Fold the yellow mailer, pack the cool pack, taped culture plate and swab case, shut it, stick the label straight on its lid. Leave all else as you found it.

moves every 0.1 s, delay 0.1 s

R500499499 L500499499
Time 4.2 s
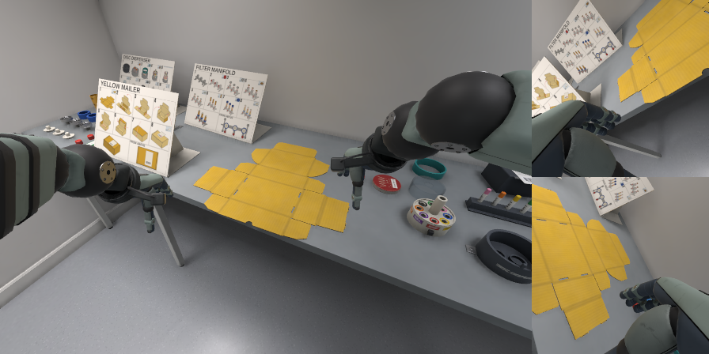C539 R539573336500600500502500600081t513490603i518589604m503590605r489590602e586521265 L441587334500600500498500400081t513510603i518411604m503411605r489410602e464508252 E501538

R500497499 L500498499
R499493499e499494501 L499493499e500494502
R499487499e499487501 L499487499e499487502
R499480499e500481501 L499480499e499481502
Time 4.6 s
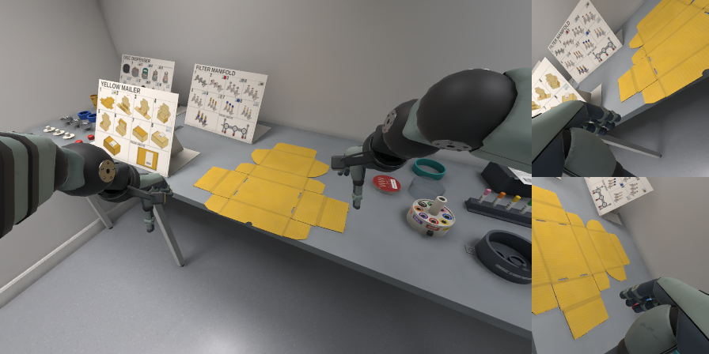C539 R539573336500600500502500600081t513490603i518589604m503590605r489590602e586522265 L441587334500600500498500400081t513510603i518411604m503411605r489410602e464509252 E501538

R500475499e499478500 L500476499e499479500
R500472499e498477500 L500472499e500478499
R500475498e499478500 L500475499e500478500
R499478498e500479501 L499478499e500479501
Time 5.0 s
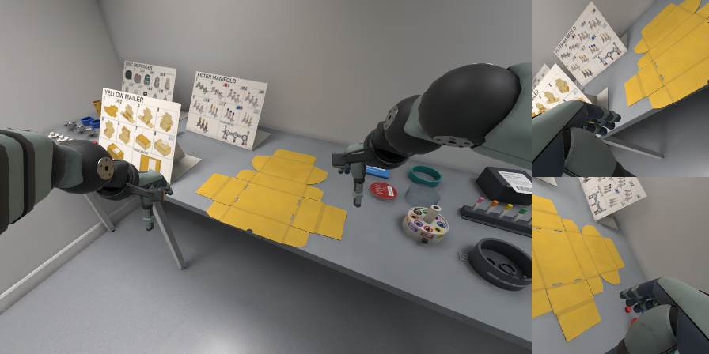C539 R540571337500600500502500600081t513490603i518589604m503590605r489590602e586521264 L441586334500600500498500400081t513510603i518411604m503411605r489410602e464509251 E501538

R499479499e499479501 L499479499e499479502
R499480499e499480502 L499480499e499479502
R500479499e500479501 L500479499e500479501
R500478499e500479501 L500478498e500479501
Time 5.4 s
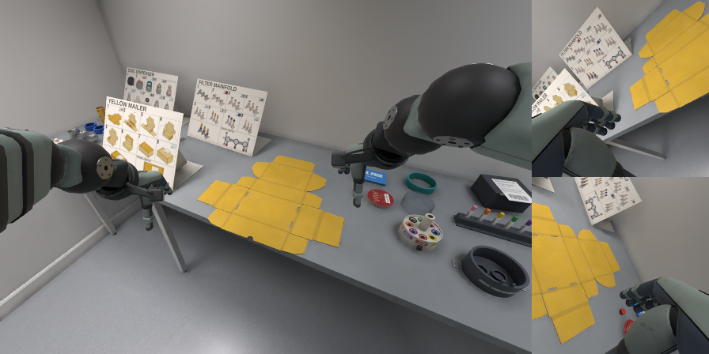C539 R539572336500600500502500600081t513490603i518589604m503590605r489590602e586521264 L441586334500600500498500400081t513510603i518411604m503411605r489410602e464509251 E501538

R500477499e500479501 L500477499e500479501
R499479498e499479502 L499479499e500479502
R499478499e499479501 L499478499e500479502
R499479499e500479501 L499479499e500479502
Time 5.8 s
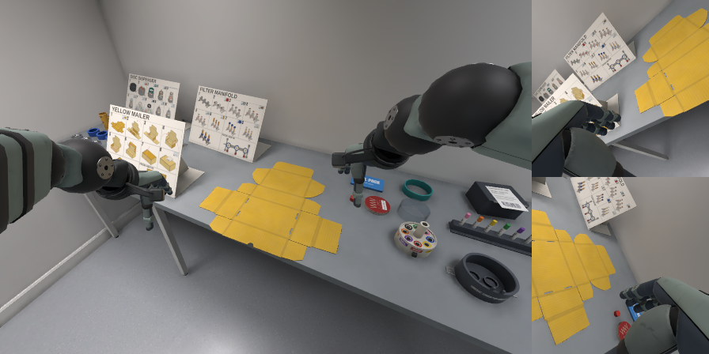C539 R539572336500600500502500600081t513490603i518589604m503590605r489590602e586522264 L441586334500600500498500400081t513510603i518411604m503411605r489410602e464509251 E501538

R500479499e500480501 L500479499e500479502
R500478499e500479501 L500478498e499478502
R500480499e500479502 L500480498e499478502
R499484498e501481503 L499485499e500480505
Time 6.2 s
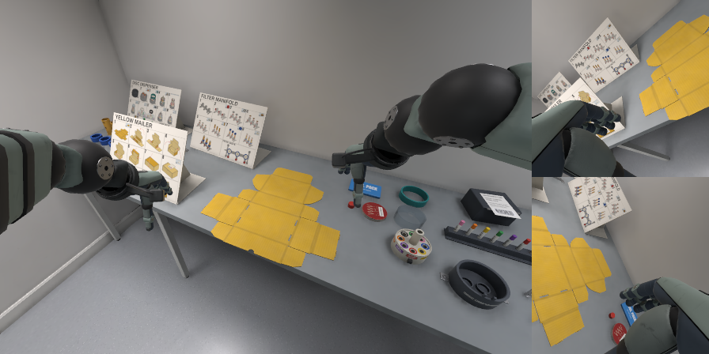C539 R540572336500600500502500600081t513490603i518589604m503590605r489590602e586522264 L441586334500600500498500400081t513510603i518411604m503411605r489410602e464509251 E501538

R499491498e501489503 L499492499e500488505
Re500496502
hold
hold
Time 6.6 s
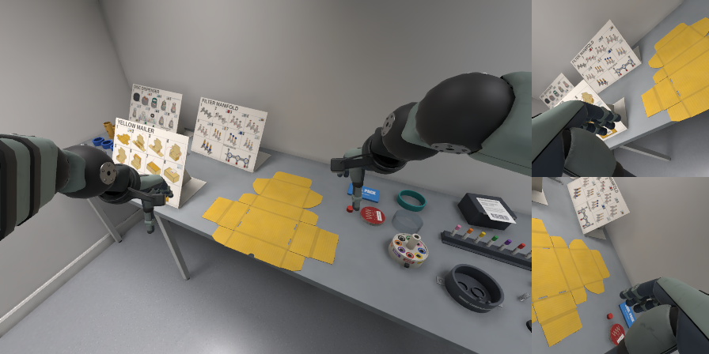C539 R539574336500600500502500600081t513490603i518589604m503590605r489590602e586521265 L441588334500600500498500400081t513510603i518411604m503411605r489410602e464508252 E501538

hold
B501501499
B505505492
B514512479
R498500501 B525521463
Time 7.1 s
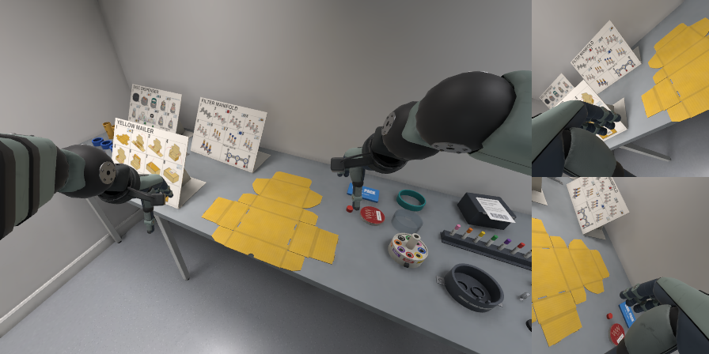C539 R539573336500600501502500600081t513490603i518589604m503590605r489590602e586521265 L441587334500600500498500400081t513510603i518411604m503411605r489410602e463508253 E501538

B535529449
B543535439
B548538432
B552540427
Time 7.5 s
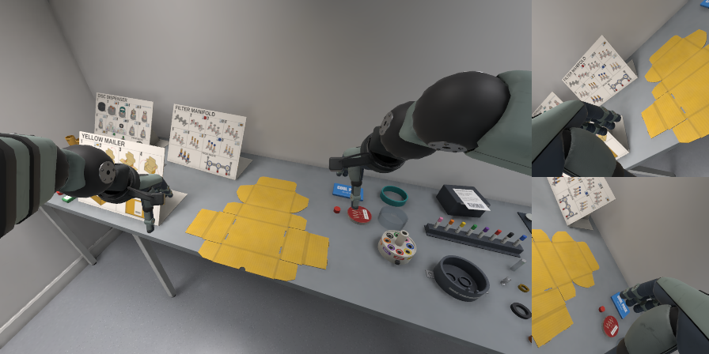C538 R539574337500600500502500600081t513490603i518589604m503590605r489590602e585521266 L441588335500600500498500400081t513510603i518411604m503411605r489410602e463508254 E501538

B551539427
B549538430
B543534438
B535529449
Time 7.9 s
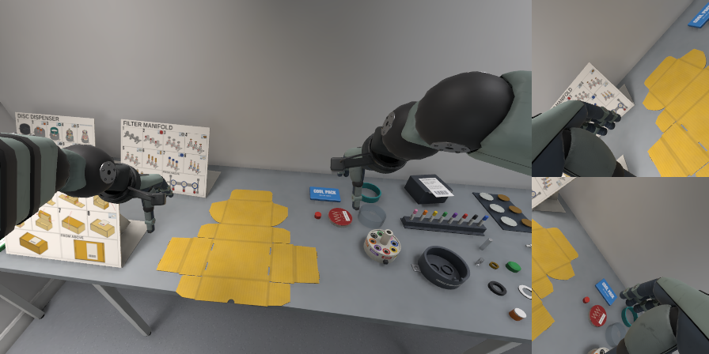C539 R540574336500600500502500600081t513490603i518589604m503590605r489590602e587521265 L441588334500600499498499400081t513510603i518411604m503411605r489410602e464508252 E501538

B525521462
B515512477
hold
hold
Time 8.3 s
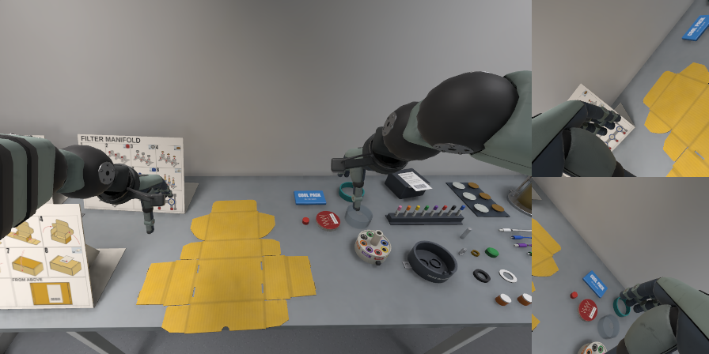C539 R540574335500600500502500600081t513490603i518589604m503590605r489590602e588521263 L441588333500600499498499400081t513510603i518411604m503411605r489410602e465507250 E501538

hold
hold
hold
E500501
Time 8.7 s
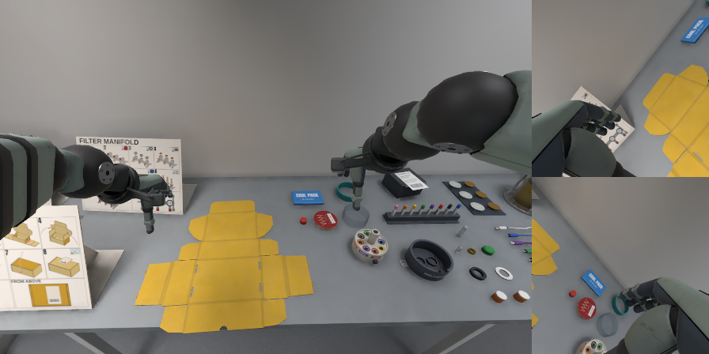C538 R539573336500600501502499600081t513490603i518589604m503590605r489590602e586521266 L441587334500600500498500400081t513510603i518411604m503411605r489410602e463508253 E501538

E500514
E499537
E498560
E498566
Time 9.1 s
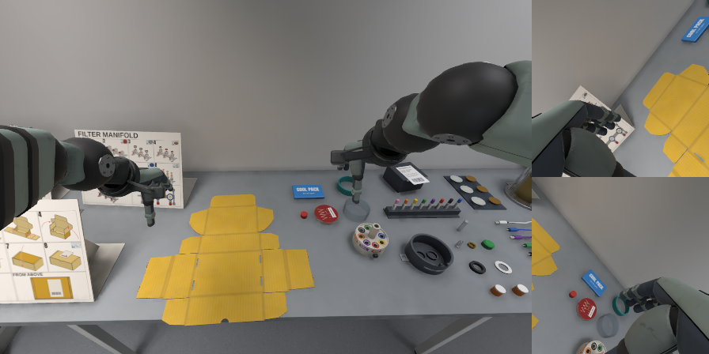C541 R539573337500600500502500600081t513490603i518589604m503590605r489590602e586520265 L441587334500600499498499400081t513510603i518411604m503411605r489410602e464507252 E501541

E498550
hold
hold
hold
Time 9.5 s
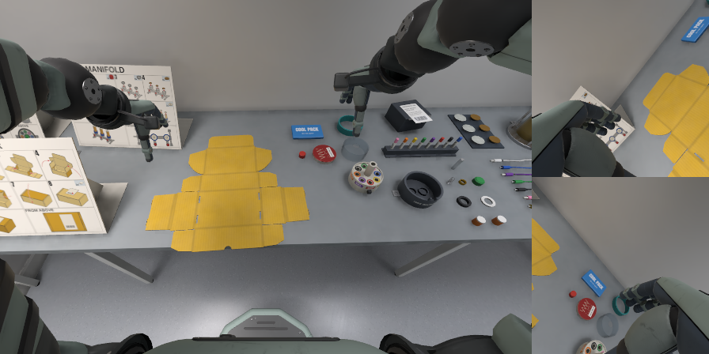C554 R538568341500600500501500600081t513490603i518589604m503590605r489590602e586516270 L440582337500600500499500400081t513510603i518411604m503411605r489410602e464502256 E500554

hold
hold
hold
R493518506499494500500t500501500i500499500m500499500r500499500 L488514505499505500500t500499500i500501500m500501500r500502500
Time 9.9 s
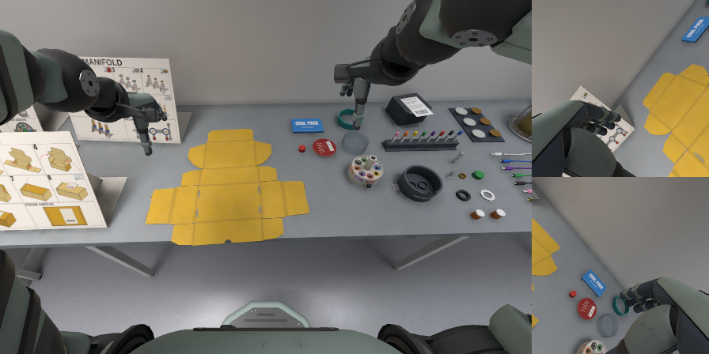C555 R538568341500600500501500600081t513490603i518589604m503590605r489590602e586515270 L440582337500600500499500400081t513510603i518411604m503411605r489410602e464502256 E500555

R486538513498488499500t500504501i500496501m500495500r500495500 L476529512498511501500t500496501i500504501m500505500r500505500
R482550519497485499500t500508501i500492501m500492500r500492500 L469538517497514501500t500492501i500508501m500508500r500508500
R481550520497485499500t500510501i500490501m500490500r500490500 L468538518497514501500t500490501i500510501m500510500r500510500
R482549517497486499500t500506500i500493500m500489500r500490500 L470536515498514500500t500494500i500507500m500511500r500510500
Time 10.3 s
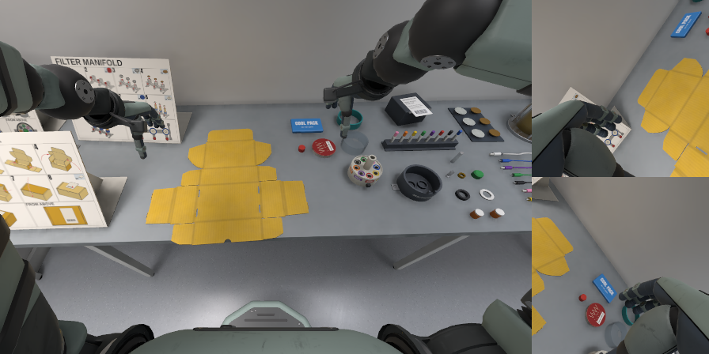C555 R534580346501600498487502599079t513494604i518585605m503585605r490585602e585520277 L432591342499600497487497401078t513506604i518415605m503415605r490415602e453504267 E500555

R483547514498485499500t500505500i500496500m500495500r500495500 L471535513498513501500t500495500i500504500m500505500r500505500
R484546514498485500500t500505500i500496500m500496500r500496500e492527529 L472534512498513501500t500495500i500504500m500504500r500504500
R485547516498486500500t500506500i500497500m500499500e490530529 L473535514498513501500t500494500i500503500m500501500
R485549517497487500500t500516500i500492500m500495500 L474538514497513501500t500484500i500508500m500505500
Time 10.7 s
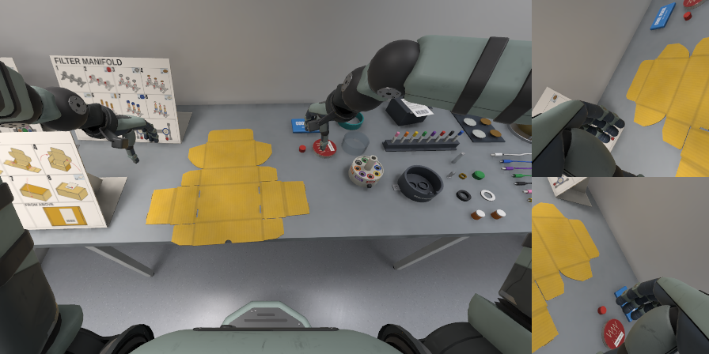C555 R527600353503600494467507594062t513502604i518576606m503576605r490576602e583529288 L421607348497600494468493406062t513498605i518424606m503424605r490424602e437512282 E500555

R487549515497488499500t500501500i500499500m500499500 L477539513497511501500t500499500i500501500m500501500
R490550509498490499500t500497500 L482543508498508501500
R494551504498494499500 L489546504498505501500
R498552499498497500500 L496549499498503501500
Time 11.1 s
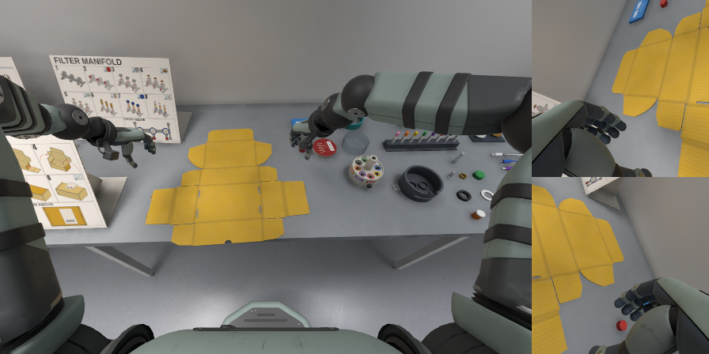C555 R522621358506599490451511587053t513508605i518573606m503574605r490575602e577540298 L411623353495599490454489412053t513492605i518427606m504426605r490425602e425526292 E500555

R500550497498499499500 L500548498498501501500
R501532497 L502531498499500501500t500501500
L501511499
R501499499
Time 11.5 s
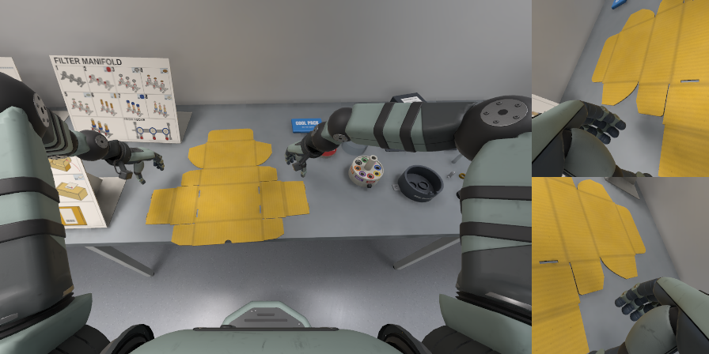C555 R521640358508599487449515585057t513505605i518574606m503574605r490575602e574550303 L409642352493599487452486414056t513495605i518426606m503426605r490425602e422539299 E500555

L501498497
R501502499 L501501498
R501518499e499517505 L501517498
R501534499 L501534497
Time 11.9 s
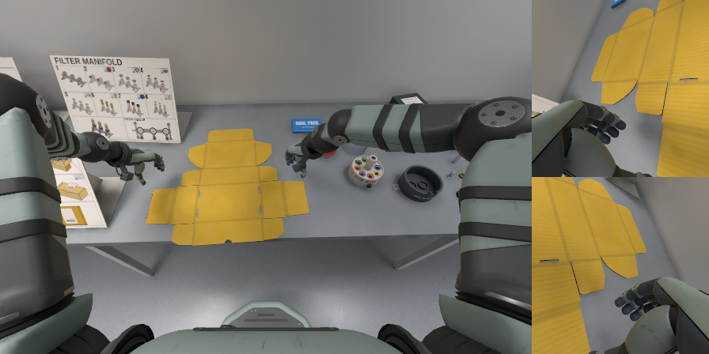C555 R521641359507599488449514585057t513505605i518574606m503574605r490575602e574551304 L409642353493599488452486414057t513495605i518426606m503426605r490425602e422539300 E500555

R501539499 L501539496
R500534499 L500533496
R500526497 L500525496
R501518495 L501518495
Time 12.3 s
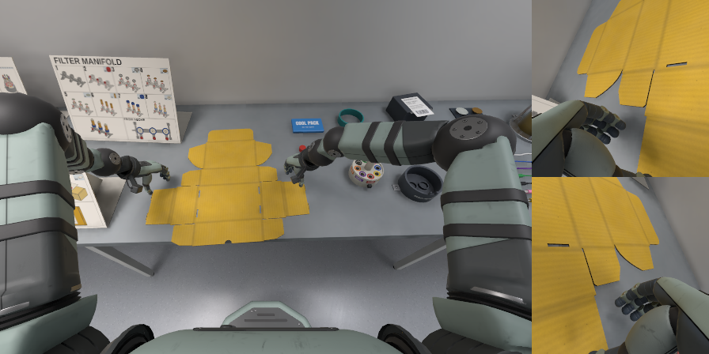C555 R521655358508599488449514585057t513505605i518574606m503574605r490575602e572561305 L409656351493599487452486414057t513495605i518426606m503426605r490425602e420550303 E500555

R503509489 L503509490
R506503483 L505503484
R512500476 L511500478
R517500473 L516500476
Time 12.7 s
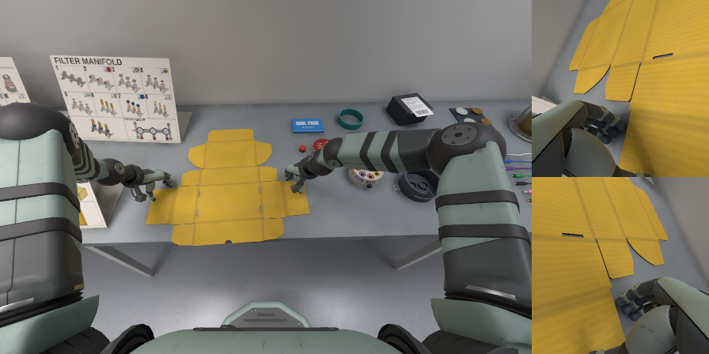C555 R522660355507599488449514585057t513505605i518575605m503574605r490575602e574563306 L410661348493599488452486413057t513495605i517425605m503426605r490425602e420552304 E500555

R519500472 L519500475
R519500472e524499489 L519500476
R519500472 L519500476
R519500472 L519500475i501501500
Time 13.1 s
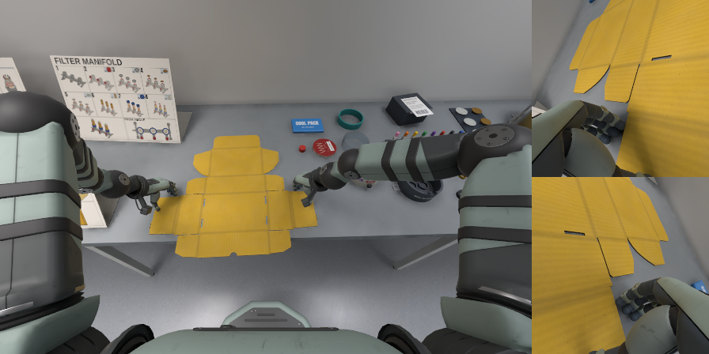C555 R529660344507599488449514585057t513505605i518575605m503574605r490575602e583561302 L417661339493599488452487413057t513495605i517425605m503426605r490425602e423548304 E500555

R519500472 L519500475
R519500472 L519500475
R519500472i500499500 L519500476
R518500474 L519500477e512498502
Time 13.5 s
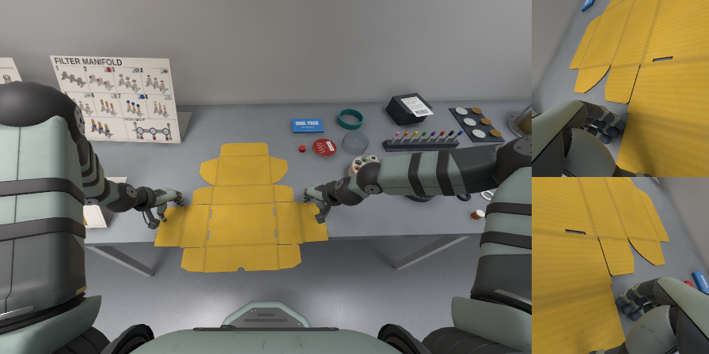C555 R536660333507599488449514585057t513505605i518575605m503574605r490575602e593560296 L424661330493599488452486413057t513495605i518426605m503426605r490425602e427545304 E500555

R511500483 L512500485e510500502
R504500493i500499500
L500501499
hold
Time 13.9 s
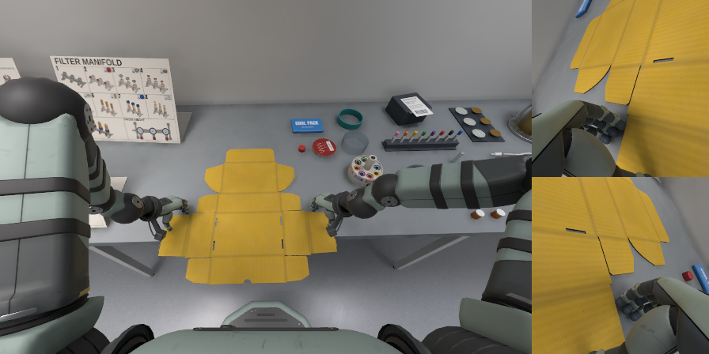C555 R541660326507599488449514585057t513505605i518574605m503574605r490575602e598560292 L429661324493599488452486413057t513495605i518426605m503426605r490425602e430544305 E500555

R500497500500499500500t500498500i500501500m500502500r500502500 L500498500500499500500
R500483502500494501500t500494500i500506500m500507500r500506500 L504486508502497499500
R499468500501489501500t500491500i500509500m500510500r500509500 L509474518505495498500
R495466486503482503500t500489499i500511499m500510500r500510500 L518476529507494498500
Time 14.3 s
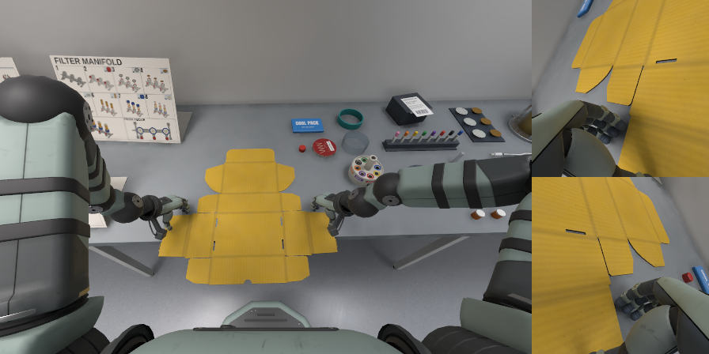C555 R541658326507599488446514583061t513503605i518576605m503577605r490577602e599558290 L430659325494599489453487412057t513495605i518426605m504426605r490425602e431542304 E500555

R491475468504478505500t500490498i500508499m500509500r500510500e521496476 L525487536507493498500
R489483460501475508500i500506499m500506500e524503474 L529493541507493498500
R488487461497474509500e519504479 L530495541506494498500
R484492464495474510500 L530496541506494498500
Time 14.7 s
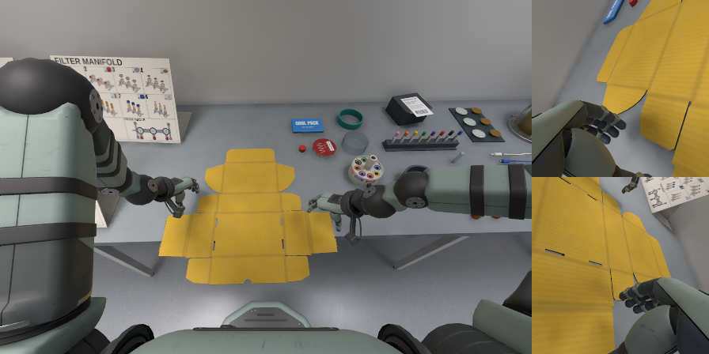C555 R538647317504600494424507564081t512491603i518588604m503588605r489590602e607555281 L439653340498600498462497408057t513495605i518426605m504426605r490425602e438538303 E500555

R479497465495475511500 L529496542507493498500
R476505468495479510500 L528495541507493498500
R473510470496482509500 L529494541507493498500
R471512472498484508500 L529495540507494498500
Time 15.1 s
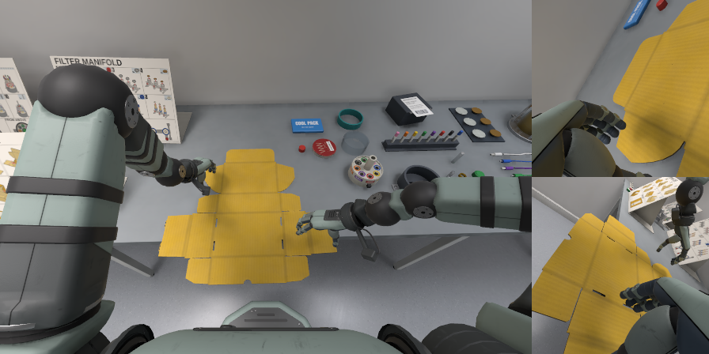C555 R530646302493599486406498534081t512489603i518589604m503589605r489590602e609557279 L452651357500600506470506405057t513495605i518426605m504426605r490425602e447541304 E500555

R471513473500486508500 L529496540507494498500
R470514472501487508500 L529495540507493498500
R470515472501487507500 L530494541507493498500
R470514472502488506500 L530495541507494498500
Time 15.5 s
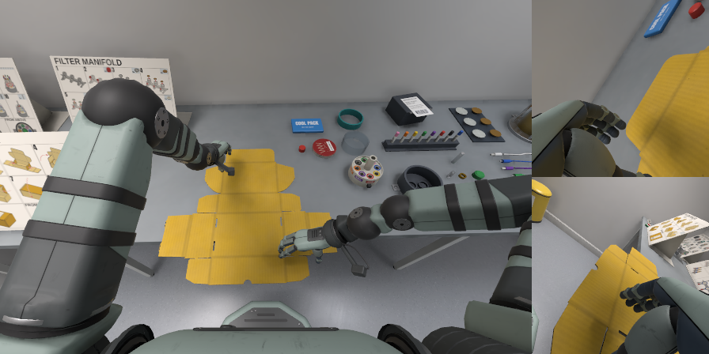C555 R518652291485597483402487513081t512489603i518589604m503589605r489590602e603564287 L464650375502599516480516403057t513495605i518426605m504426605r490425602e455546305 E500555

R472513474503490505500 L527495538506494498500
R481508482502494503500 L517497523504496499500
hold
hold
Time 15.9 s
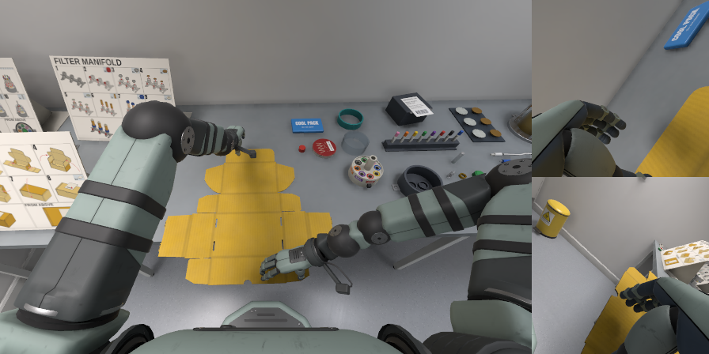C555 R507657281481597483402480499081t512489603i518589604m503589605r489590602e595571295 L475648390503597523488523403057t513495605i518426605m504426605r490425602e460555307 E500555

L499498498
hold
hold
hold
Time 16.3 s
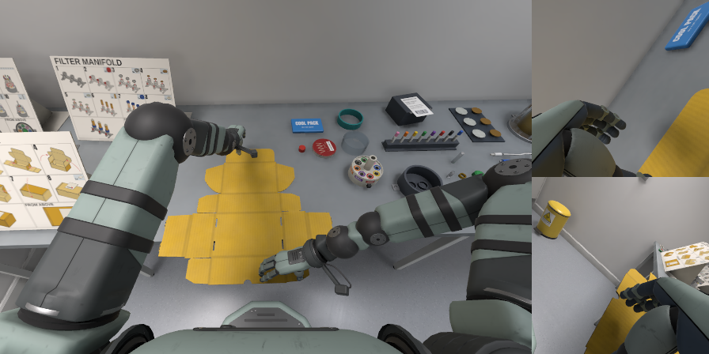C555 R507657281481597483402480498081t512489603i518589604m503589605r489590602e595572295 L475648390503597524488524404057t513495605i518426605m504426605r490425602e460555307 E500555

L499499498
hold
hold
hold
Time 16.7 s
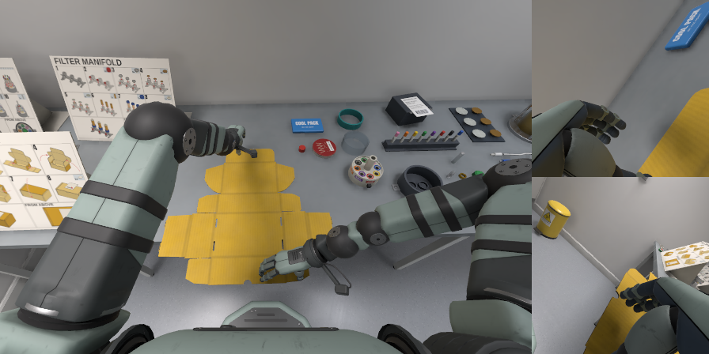C555 R507657281481597483402480498081t512489603i518589604m503589605r489590602e595571295 L475648390503597524488524404057t513495605i518426605m504426605r490425602e460555307 E500555

Rt508509502i501507497m500509499r499508497
Rt521524500i502509496m500518494r498517492
Rt520536500m500518493r497517492
Rt515530499i502507496m500517491r497516490
Rt510521498i501507496m500515492r498515488
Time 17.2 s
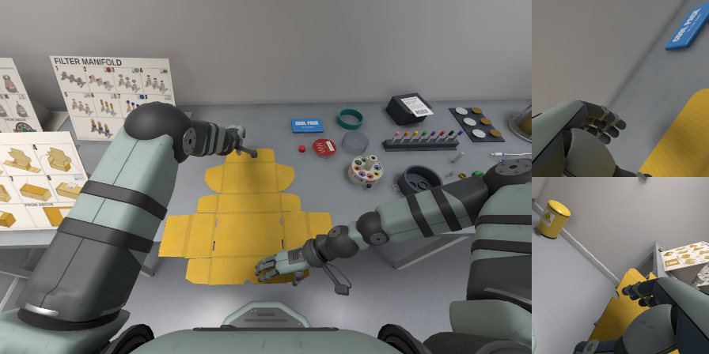C555 R507657281481597483402480499078t530510604i519596602m503605601r488605596e595571295 L475648390503597524488524404057t513495605i518426605m504426605r490425602e460555307 E500555

Rt509511497i501507496m501511493r499512488
Rt509506497i501507496m501508495r499508492
Rt509503497i501507496m500507496
Rt508502497i501507495m500505496
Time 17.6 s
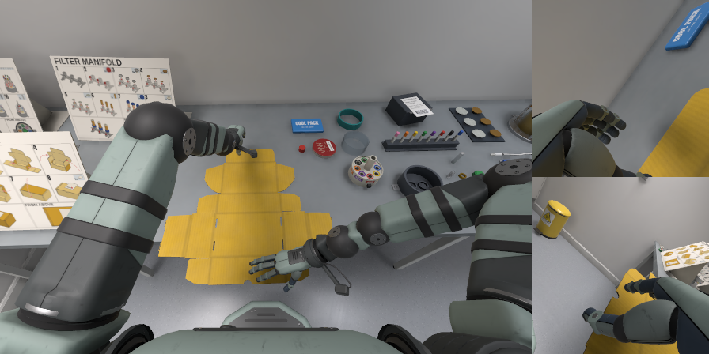C555 R507657281481597483402480499068t542530602i520602598m504620592r485620583e595571295 L475648390503597524488524404057t513495605i518426605m504426605r490425602e460555307 E500555

Rt510502495i501506495m500505495
Rt517503490i501506495m500504496
Rt521505486i501506495
Rt521507483i500506495
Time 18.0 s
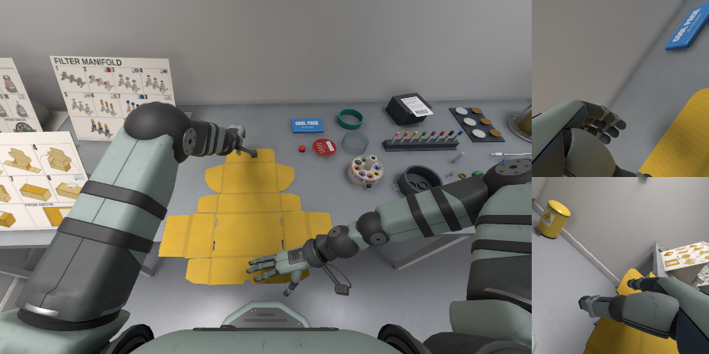C555 R507657281481597483402480498072t556533596i521607595m504627587r485622582e595571295 L475648390503597524488524404057t513495605i518426605m504426605r490425602e460555307 E500555

Rt518508480i500506495
Rt515510478i500506494
R499499498t512510478i501506494
Rt508508482i501506494
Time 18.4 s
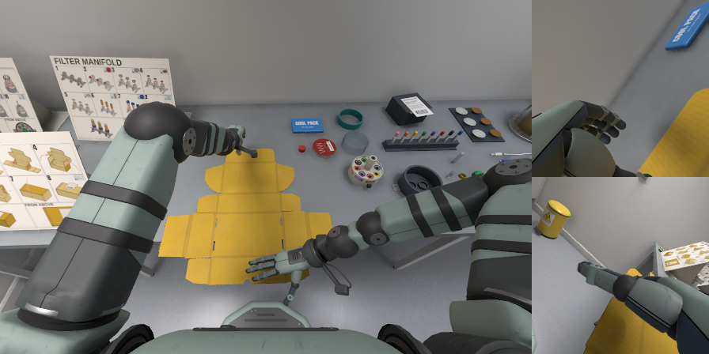C555 R507657281481597483402480498066t581543573i521613590m504629586r485622582e595571295 L475648390503597524488524404057t513495605i518426605m504426605r490425602e460555307 E500555

Rt504506488
Rt502504493i501505494
Ri500504495
Lt504498500i500497500m500499500
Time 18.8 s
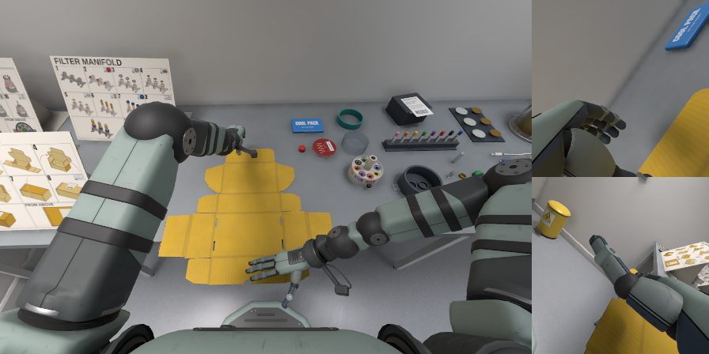C555 R507657281481597483402480499060t589551554i522618584m504629586r485622582e595571295 L475648390503597524488524404057t513495605i518426605m504426605r490425602e460555307 E500555

Ri500504495 Lt526484499i500487498m500490501r500496500
Rt500500499 Lt544463489i502468488m500475499r499487499
Rt500499499 Lt542444473i503465483m500457488r498473494
Rt501499499i500501498 Lt516436462i503471482m500461484r496460482
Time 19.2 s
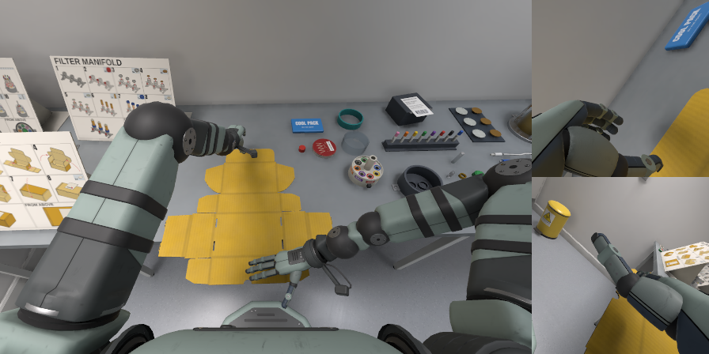C555 R507657281481597483402480498060t589552552i522621581m504629586r485622582e595571295 L475648390503597524488524404055t548474601i519404600m503408606r489417602e460555307 E500555

Rt500499500 Lt491449466i503483487m500475486r497468482
Rt500501500 Lt483471481i502491492m500490492
Rt500501500 Lt489489493i501498498
Lt497498500i499514508m500507505r500501501
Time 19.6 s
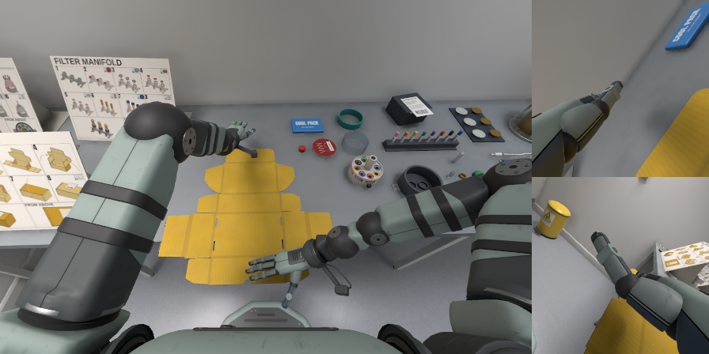C555 R507657281481597483402480498060t589551552i522620583m504629586r485622582e595571295 L475648390503597524488524404025t552417564i522382584m503376591r486381585e460555307 E500555

Lt502502502i497534512m501527511r501517510
Rt500499499 Lt501503503i497543505m501545507r502538512
Lt501503503i498535496m500543498r503545503
Lt503503501i500518495m500525494r502536495
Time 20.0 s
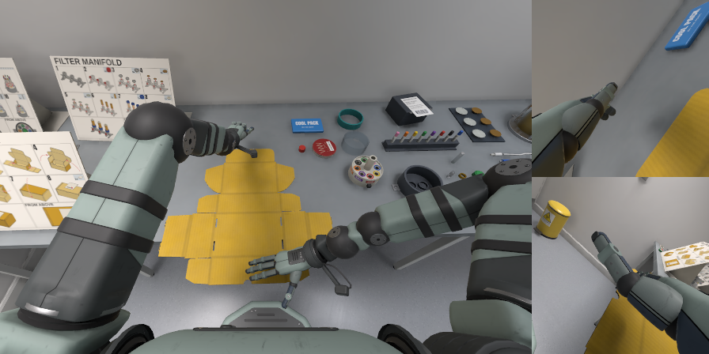C555 R507657281481597483402480498059t590552552i522620583m504629586r485622582e595571295 L475648390503597524488524404000t550416565i520413595m504402601r487398594e460555307 E500555

Rt500501500 Lt504503500i500507496
Lt503502501m500504498
hold
Lt511506495
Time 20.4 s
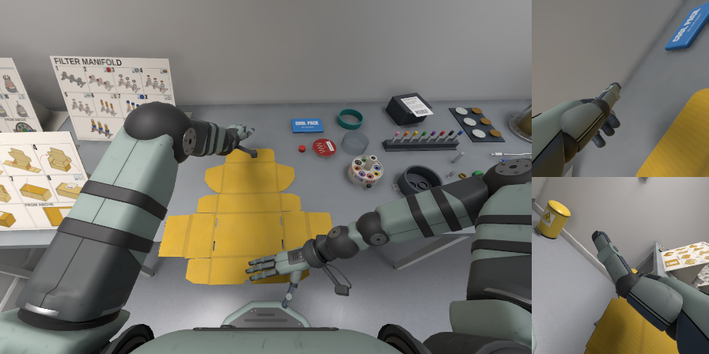C555 R507657281481597483402480498059t590552551i522620583m504629586r485622582e595571295 L475648390503597524488524404000t553419566i519432588m504428594r489434589e460555307 E500555

Rt500499500 Lt509504492
Lt517509492
Lt531526489
Lt531531489
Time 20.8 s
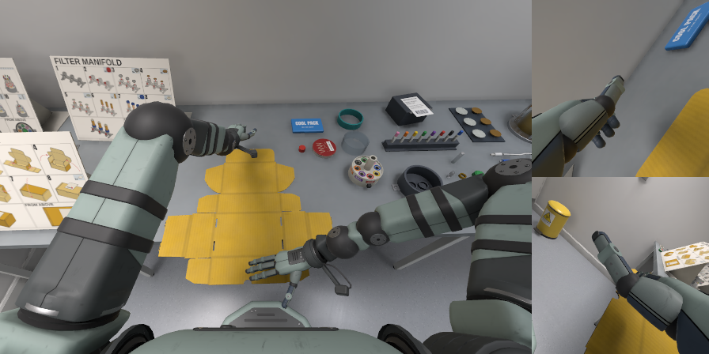C555 R507657281481597483402480498060t590552551i522620583m504629586r485622582e595571295 L475648390503597524488524404000t567426559i519432588m504429594r489434589e460555307 E500555

Lt525533486
Lt516530486
Lt511530486
Lt506531485
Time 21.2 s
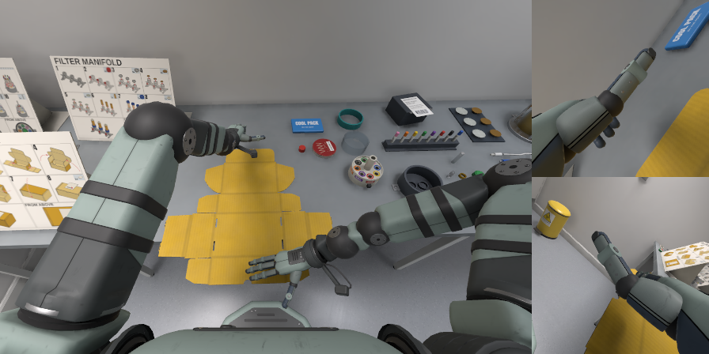C555 R507657281481597483402480498060t590552551i522620582m504629586r485622582e595571295 L475648390503597524488524404016t597459546i519432588m504429594r489434589e460555307 E500555

Lt502528486
hold
hold
hold
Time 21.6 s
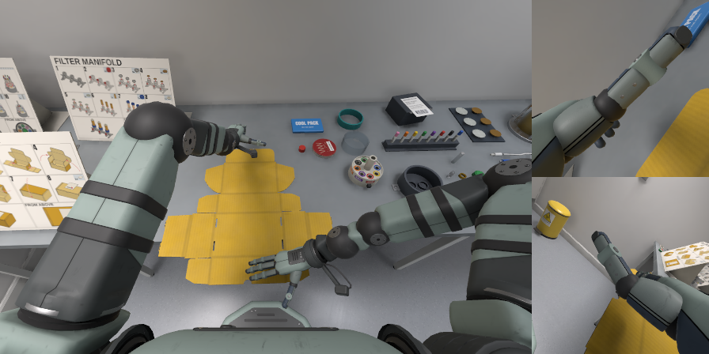C555 R507657281481597483402480498060t590552551i522620582m504629586r485622582e595571295 L475648390503597524488524404049t603493530i519432588m504429594r489434589e460555307 E500555

hold
L499499498
hold
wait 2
R497511499505502499500 L496514507499500500500
